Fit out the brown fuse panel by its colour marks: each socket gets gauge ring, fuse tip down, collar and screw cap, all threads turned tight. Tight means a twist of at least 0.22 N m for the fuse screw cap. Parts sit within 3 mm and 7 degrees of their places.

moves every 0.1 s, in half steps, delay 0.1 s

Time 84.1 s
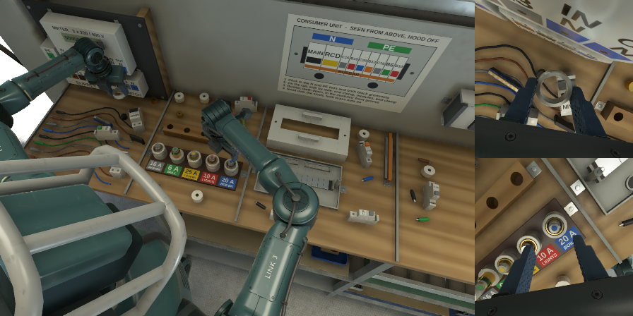C559 R491707373508599509575500434048e527645305 L396705435501598520600500494043e351646363

L530500471500508500500
L551500451500516500500
L565500437500522500500
L575502427500524500500
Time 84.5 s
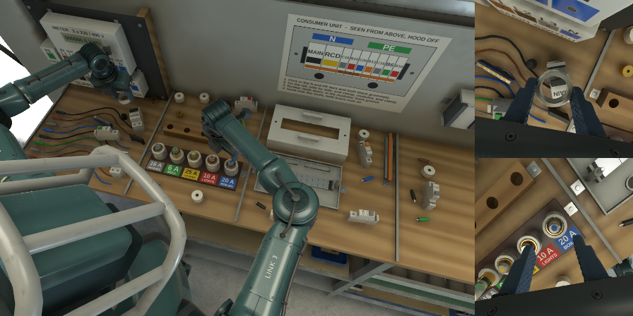C559 R491707373508599509575500434048e527645305 L404705427503598520599500486043e350646363

L576502426500524500500
L578502424499524498500
L576500426497524500500
L576500426498524501500
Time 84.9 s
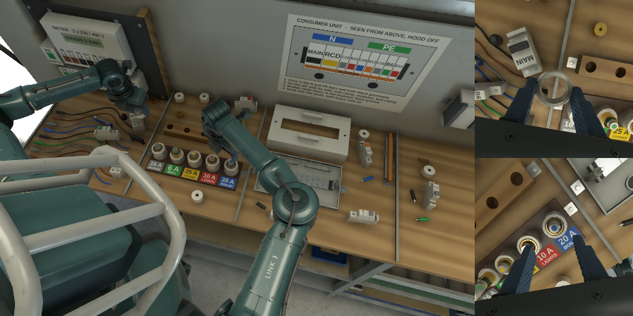C559 R491707373508599509575500434048e527645305 L422705410507598519594500467043e352646364

L576502426500524500500e529492520
L578502424500524500500e533486525
L576504428499524498500
L568522435499524498500
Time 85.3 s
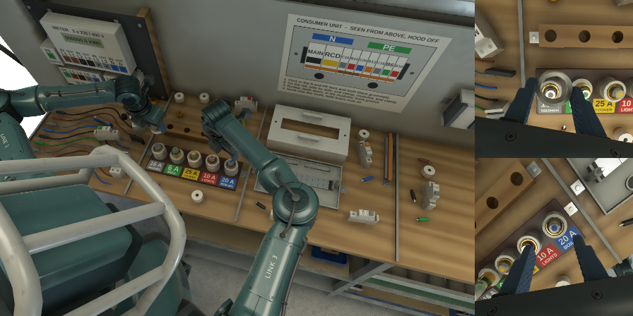C559 R491707373508599509575500434048e527645305 L438705394510598517587500451043e359644369

L557542446500522500500
L536548465500516500500
L517544483500510500500
L502528496499506498500
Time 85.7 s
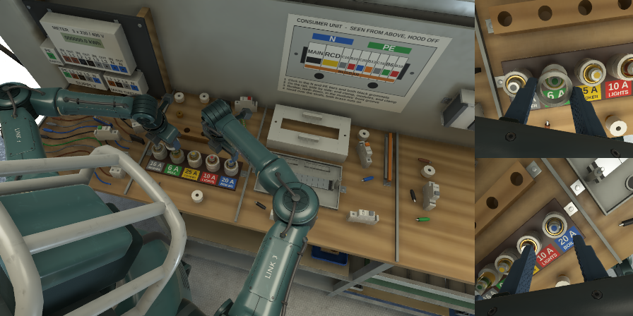C559 R491707373508599509575500434048e527645305 L446713387511598516581500441043e365645373

hold
hold
hold
hold
L500500500
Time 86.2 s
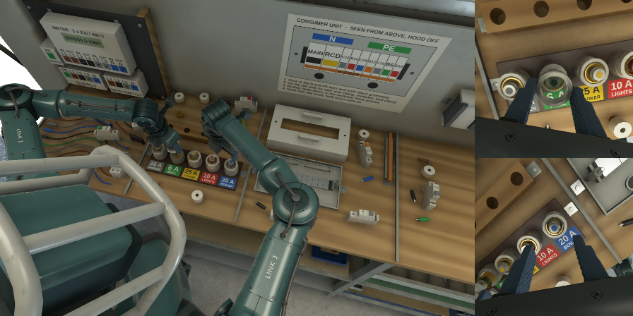C559 R491707373508599509575500434048e527645305 L446716386512598515580499440043e366646373

L503508500
L504522502
L504532502
L500532500
L500526500
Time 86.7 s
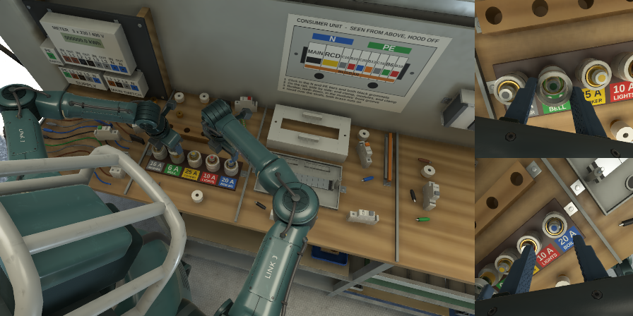C559 R491707373508599509575500434048e527645305 L446719387512598515580499440043e367648374

L500522500
L500520500
L500518500
L500514500
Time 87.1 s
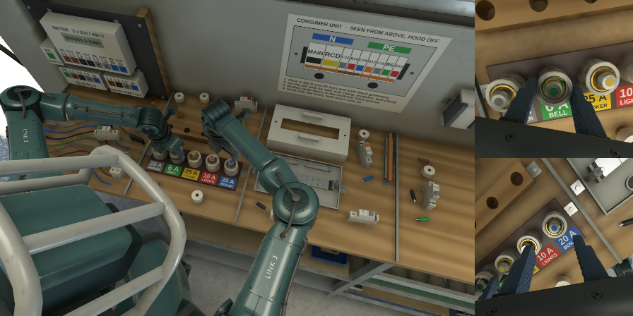C559 R491707373508599509575500434048e527645305 L446724387512598515580499440043e368649374

hold
L500502500
hold
hold
R485502484498500501500 L500500500501500502510
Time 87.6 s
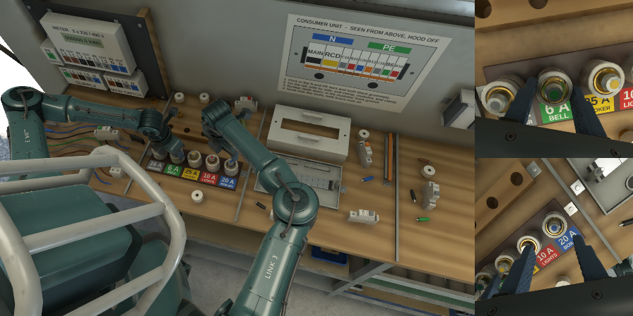C559 R491707373508599509575500434048e527645305 L446726387512598515580499440043e368650374

R464502465497502503500
R442502444495504504500
R425504429492506506500 L500494500
R419510422492506509500 L500476500
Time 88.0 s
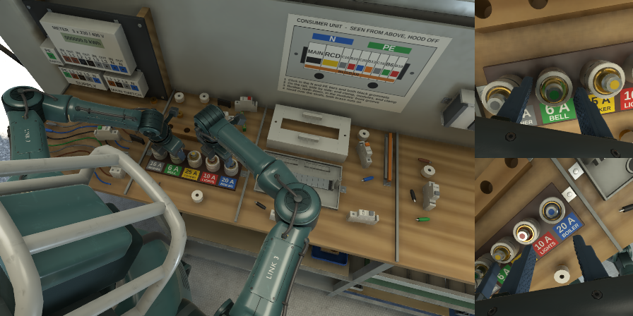C559 R484707367506600507574500433048e528645305 L446726387512598516580500440053e368650375

R420520423492506509500 L500452503500498500500
R437546441492504506500e497512503 L499426508502486499500e489472496
R456572458494502505500e488542504 L498412522503474497496
R478576479497502503500 L496428555503466497500
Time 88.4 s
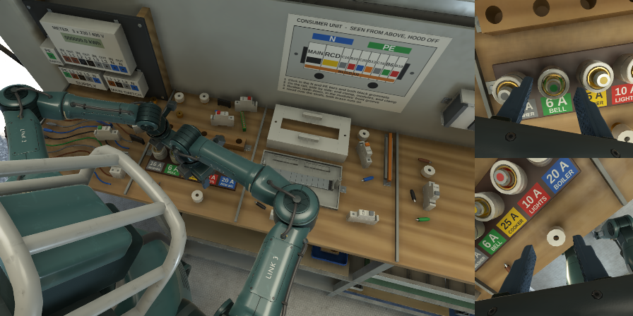C559 R469712352501600501572500430048e527647305 L446717387512598517582500443053e367647374

R492562493 L495458586503464497500
R500532503 L494482607503462497500
R501512502 L494494613504462499500
L493498616504460499500
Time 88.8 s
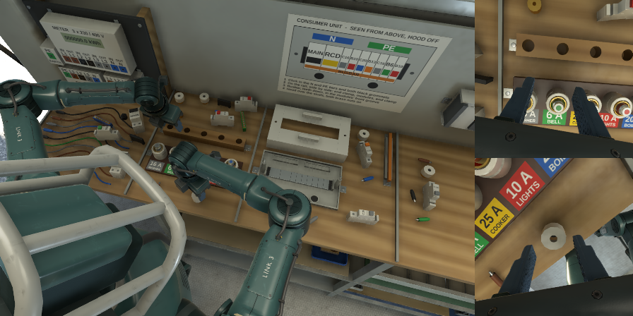C559 R466724349500600500571500430048e526655306 L445707403509597522594499465049e368644374

L493500616506460501500e542496517
L492502614506460501500e551492518
L492502614507460499500
L492504614507460499500
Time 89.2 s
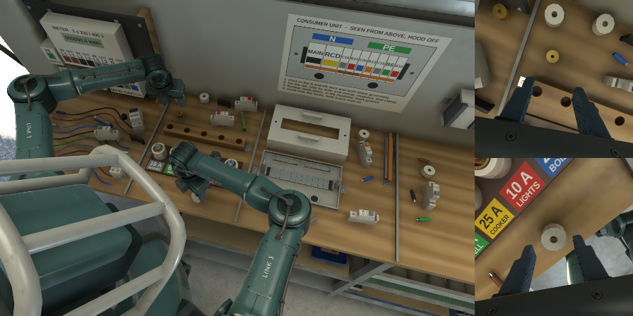C559 R466725349500600500571500430048e526655306 L443707430501596526600500497049e380643379

L493512609506462501500
L493544587504468502500
L496572562504474502500
L498578532504486502500
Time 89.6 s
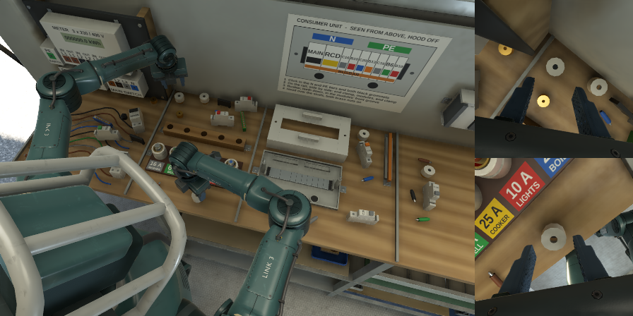C559 R466724349500600500571500430048e526655306 L442710449494596528598500520049e392646382

L499562511
L500536500503500500500
L500514500
hold
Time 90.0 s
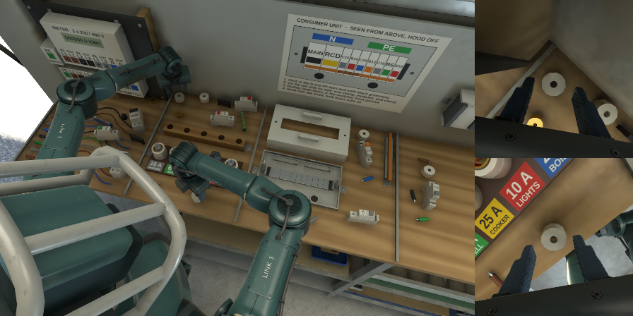C559 R466724349500600500571500430048e526655306 L442722453491595529596500527049e398652382

hold
R500512500500486500500 L500514500
R500524500500472500500 L501528502
R500532500500466500500 L501536502
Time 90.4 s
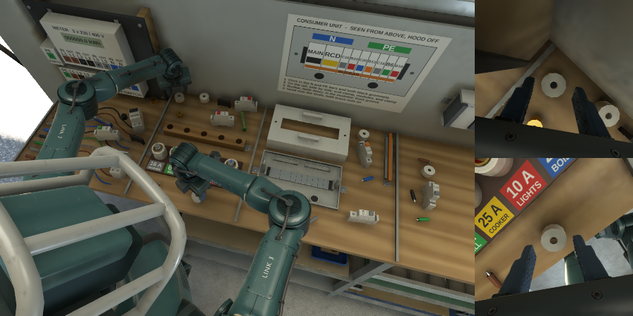C559 R466726349500600500576500434048e526655306 L442724453492595530596500527049e398653382

R500532500500468500500 L500536500e513510500
R500528500500480500500 L500530500
R501526502500492500460 L502524499500500500460
R503518500500498500460 L500514500499500498460
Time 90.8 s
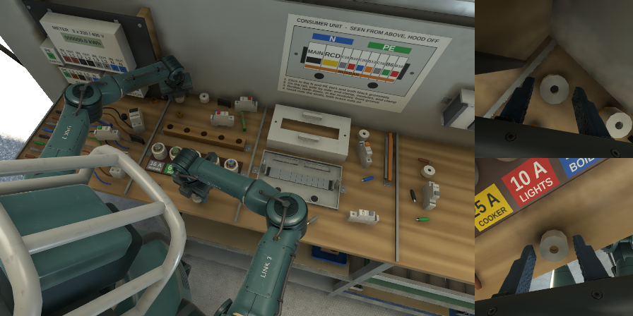C559 R466732349500600500586500449048e525658306 L442731453491595530596500527048e400656382

R500506500500500500460 L500504500500500500460
R500500500500500500465 L500500500500500500464
hold
hold
hold
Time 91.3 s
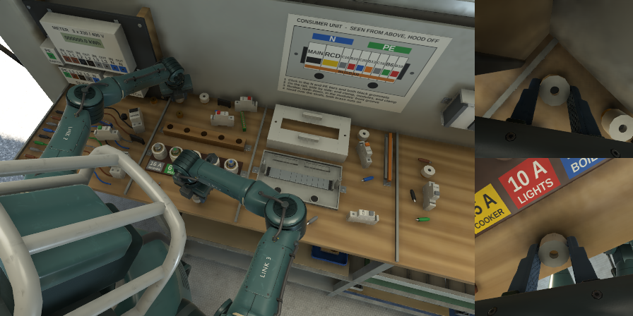C559 R466734349500600500587500450034e524659306 L442732453492595529596500527035e401657382

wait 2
R500478500 L500480500
R500450500 L500456500
R499418498 L500422500
R502400499 L499400498500502500500
R507394505500490500500 L499392493500510500500
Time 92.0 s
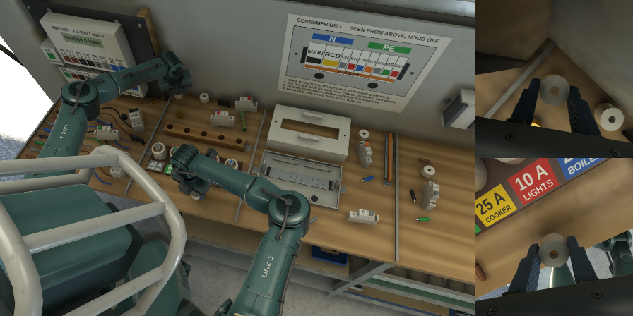C559 R466724349500600500586500450034e526654306 L442724453492595529596500527035e398653382

R518404516499480498500e507468499 L501402482500520500500e461452496
R543436540499474498500 L504432453500528500500
R566468563498472501500 L505462424500532500500
R579488575500470500500e503480497 L506486403498534501500
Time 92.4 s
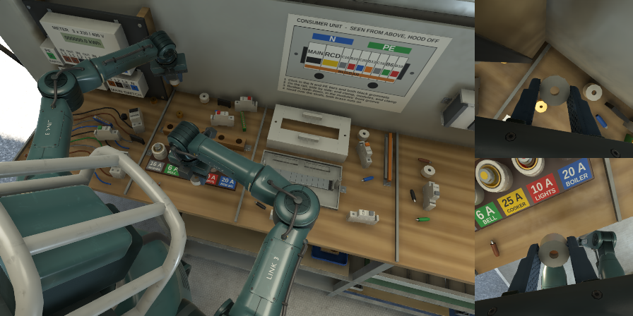C559 R470705353500600500592500460034e528647305 L442704448496595531599500514035e389644381

R581498578500468500500e494490502 L506498395498536501500
R577516574502468499500 L506502390498538501500
R566538563500472500500 L506504390500538500500
R544552542502478499500 L508502388499538498500
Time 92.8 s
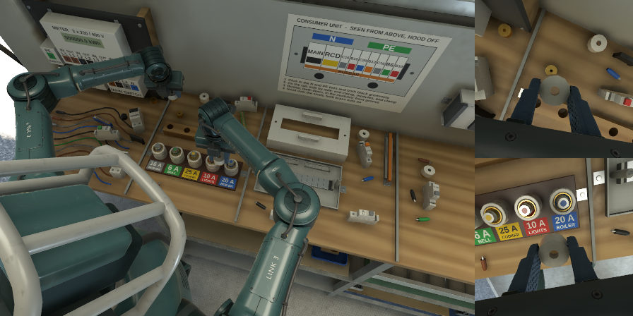C559 R487705369499600500598501481034e527646305 L444702427503595531599500488035e375642377

R521552519502484499500 L506502390497536500500
R505534506 L506502390498536501500
L507506391498536501500
R500502500 L508524401500536500500
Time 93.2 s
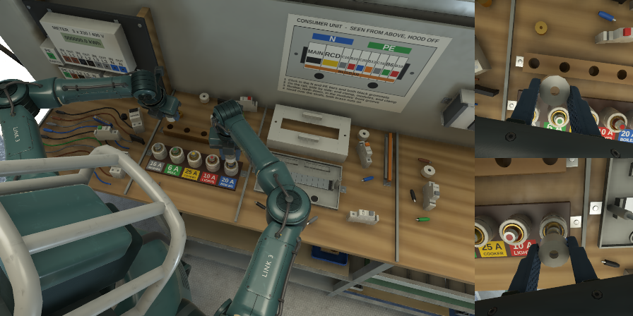C559 R493714375500600500600500493034e524651307 L445702401512595529591500460035e364644372

L506542418499534498500
L503552449497526500500e496510495
L501548476498516501500e500502500
L502530493e503500503
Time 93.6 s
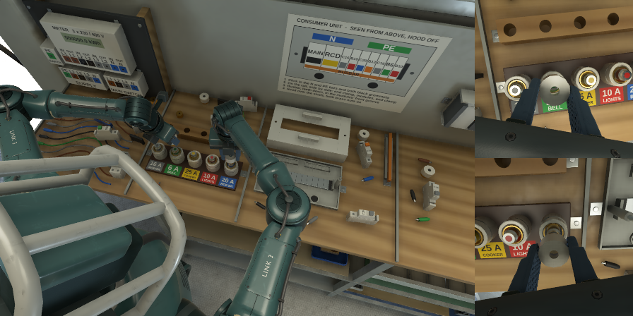C559 R493715374500600500600500493034e524651307 L446709387518595525582500442035e362646371

L502510499500502500500e498506501
L500500500e500504500
Le499500498
hold
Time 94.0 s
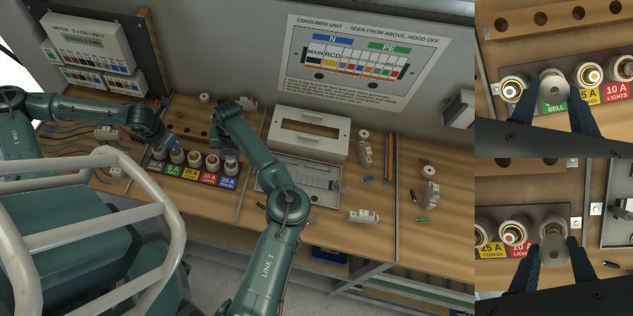C559 R493715374500600500600500493034e524651307 L446713387518595524580500440035e362646371

hold
R498514501 L502516499
R500532503 L502530499
R500536503 L501532502
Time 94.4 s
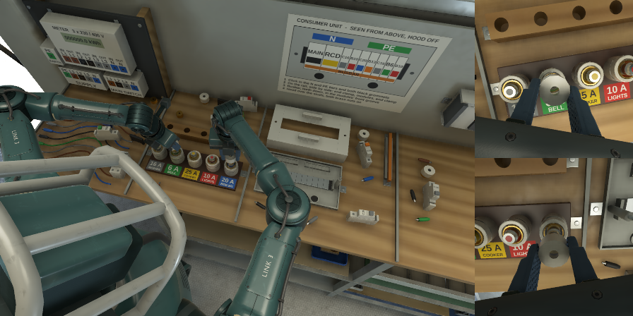C559 R493715375500600500600500493034e524652307 L446714386518595524580500440035e363646372

R500526503 L500524503
R500516500 L498518501
R500512500 L499514498
R500508500
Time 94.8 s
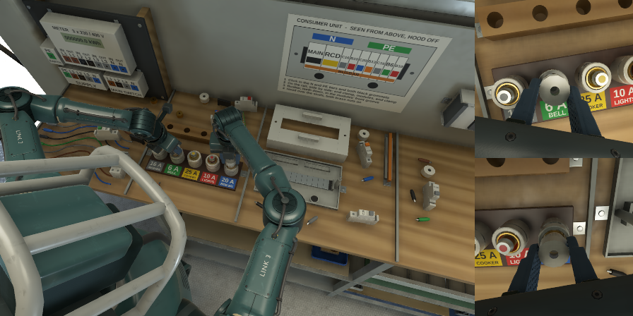C559 R493721375500600500600500493034e523655307 L446720387518595524580500440035e364648372

L500502500
hold
hold
R500502500500544500500 L500502500500500500510
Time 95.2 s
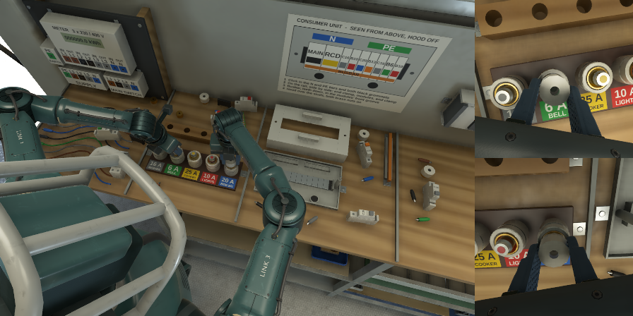C559 R493722375500600500600500493034e523655307 L446720387518595524580500440035e364648372

R500502500500590500500 L500502500500500500509
R500502500500612500500
R500502500500614500500 L500500500498496501500
R502502499501612502500 L500500500493468503500
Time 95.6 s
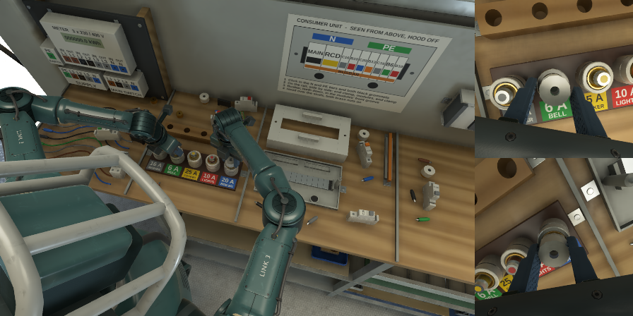C559 R493722375500600500578500437034e523655307 L446721386518595524580500440044e364648372

R502502499501614502500 L501500502485436507500
R502502499501614502500 L500500500481420508500
R502502499501614502500 L502500499478416505500e541496519
R502502499501612502500 L499502498478416502500
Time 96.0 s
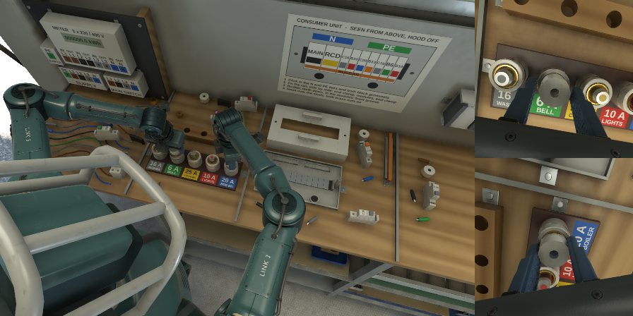C559 R493722375500600499498499400034e523655307 L446721387502599517599500488044e372648376

R502502499503614500500 L502500499479416499500
R502502499503614500500 L499502498479418496500
R502502499503614500500 L500500500481422492500
R500502497502612499500 L500500500488440494500e493500498
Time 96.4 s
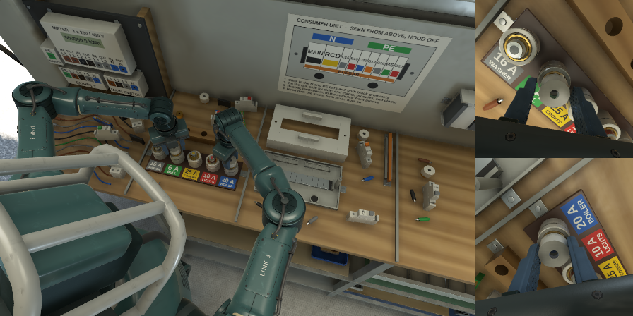C559 R493722375500600499426499432034e523655307 L446721386499600502589500546044e374649377

R500502497502612499500 L500498500496460498460
R500502497502612499500 L500500500500478500460
R500502497502614499500 L500500500502488499460
R500502497502614499500
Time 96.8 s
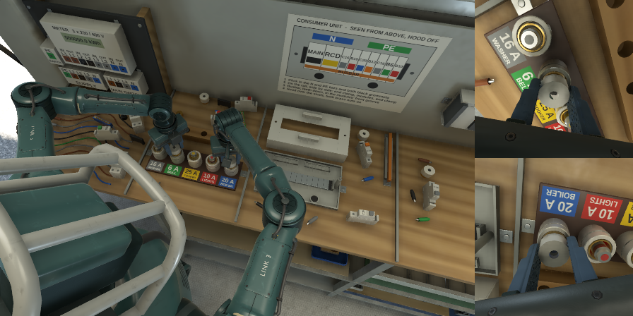C559 R493722375499600500400499496034e523656307 L446721387500600500578500563034e374649377

R500502497502614499500 L499500498500498500500
R500502497502614499500
R499502498502612499500
R499502498502612499500
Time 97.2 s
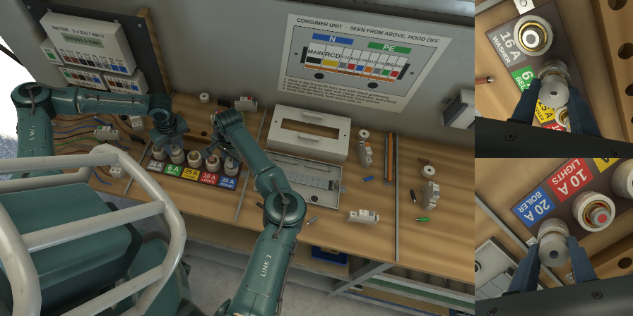C559 R493723375500600500429500570034e523656307 L446721387500600500577500564034e374649377

R499502498502614499500
R499502498500614500500
R499502498500612500500
R499502498502612499500
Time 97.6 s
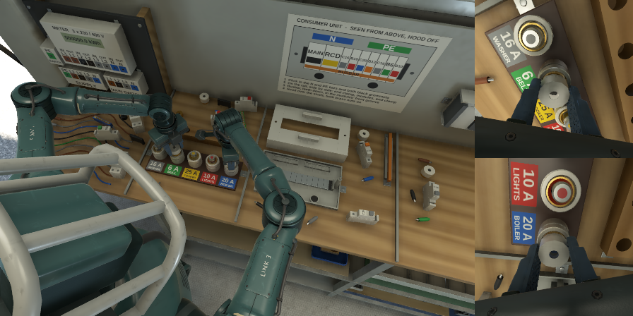C559 R493723375500600500502500600034e523656307 L446721387500600500577500564034e374649377

R499502498502610499500
R499502498502594499500
R499502498502570499510
R499502498502542499500
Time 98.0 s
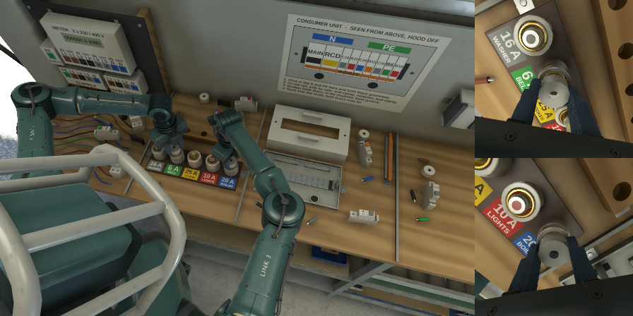C559 R493723375500600500567500574034e522656307 L446721387500600500577500564034e374649377

R498500501502520499500
hold
R501498502500502500500
hold
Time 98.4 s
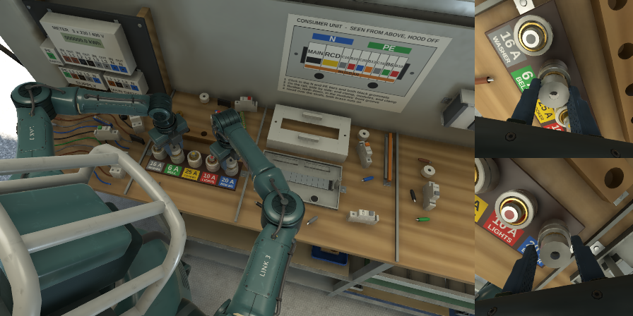C559 R492723375500600500577500564044e522657307 L446721387500600500577500564034e374649377

R500500500
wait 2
R500500500500456500500 L499500498500546500500
R500500500500412500500 L499500498500592500500
R500498500500392500500 L499500498500614500500e501492502
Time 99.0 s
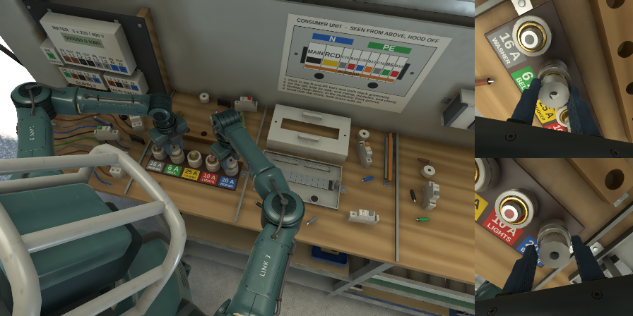C559 R493723375500600500570500572044e522657307 L446721387500600500583500555034e374649377

R500498500500392500500 L500500500500614500500
R502500499500390500500 L500500500500614500500
R500500500499390498500 L500500500500614500500
R500500500499390498500 L500500500500614500500
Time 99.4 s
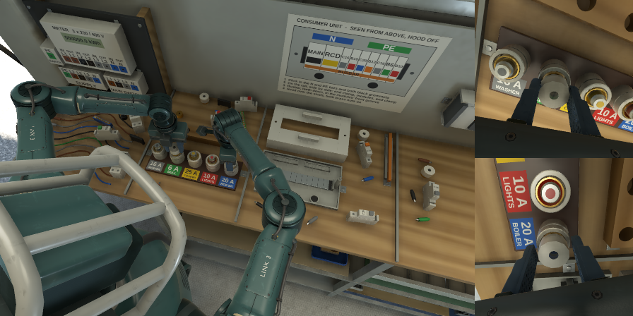C559 R493723375500600500499500600044e523657307 L446721387500600500597500478034e374649377

R500498500500390500500 L500500500500612500500e501492502
R502500499500390500500 L502500499500612500500
R500500500500390500500 L502500499500614500500
R498500501500390500500 L502500499500614500500
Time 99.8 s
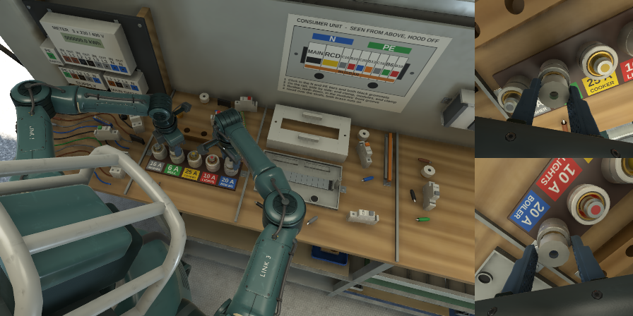C559 R493723375500600500428500570044e523656307 L446721387500600500551500414034e374648377

R500498500500392500500 L502500499500614500500e498494501
R502500499499392498500 L502500499500614500500
R500500500499390498500 L502500499500614500500
R500500500500390500500 L502500499500614500500
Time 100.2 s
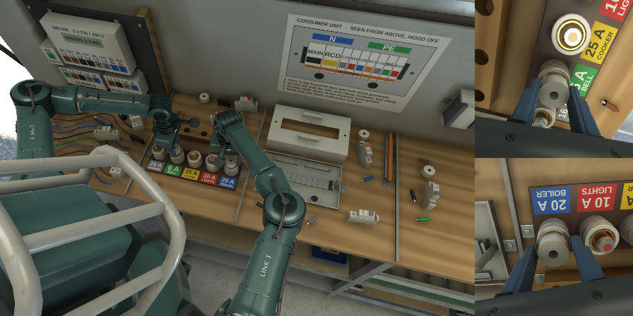C559 R493723375500600500401500489044e522656307 L446721387500600500463500407034e374648377

R500498500500390500500 L502500499500614500500e498496501
R502498499500390500500 L500500497500614500500
R500498500499390498500 L500500497500614500500
R500500500499390498500 L500500497500614500500
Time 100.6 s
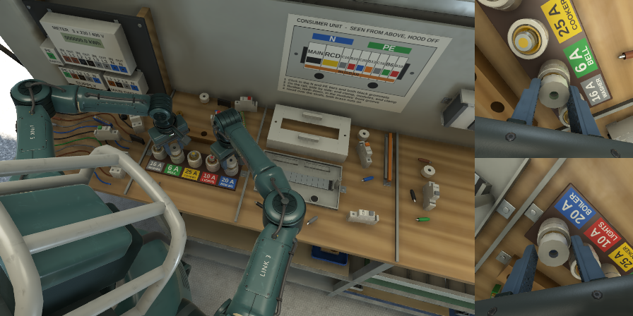C559 R493723375500600500438500422044e523655307 L446721387500600500407500463034e374647377

R500500500500390500500 L500500497500614500500e498496501
R500500500498390501500 L500500497500614500500
R502500499497392500500 L500500497500612500500
R499500498499390498500 L500500497500614500500e498496501
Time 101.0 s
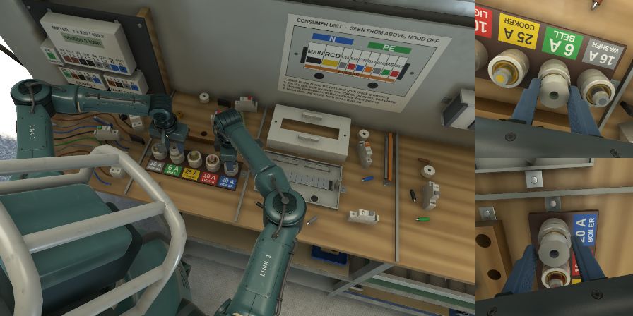C559 R493723375500600500512500401044e522655307 L446722387500600500409500542034e375647377

R500498500500390500500 L500500497500610500500
R503498500500390500500 L500500497500594500500
R500500500500394500500 L499500498500572500510
R500500500500410500500 L499500498500544500500
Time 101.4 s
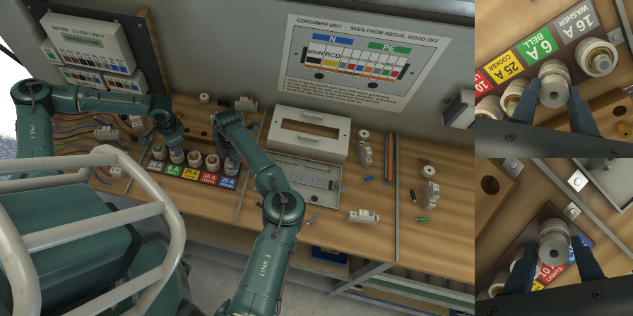C559 R493722375500600500579500438044e523655307 L446722387500600500460500592035e375647377

R500500500499432498460 L500500500500520500500
R500500500499458498460 L500500500500506500500
R500500500500480500460
hold
